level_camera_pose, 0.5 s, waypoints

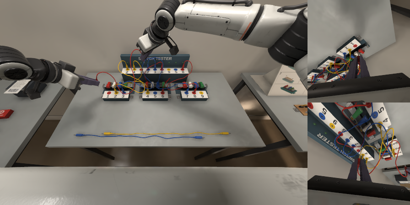R -52 297 503, -36 79 49, -73 9 -67, 10. L -284 346 369, 23 78 59, -86 -12 49, 9. Base. Head 0 54. Camera 491, 0 81 58, 100 0 0
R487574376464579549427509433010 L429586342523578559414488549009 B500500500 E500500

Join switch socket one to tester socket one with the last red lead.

R482589386455565561420501440000 L433601348528565571407499538000 E499500
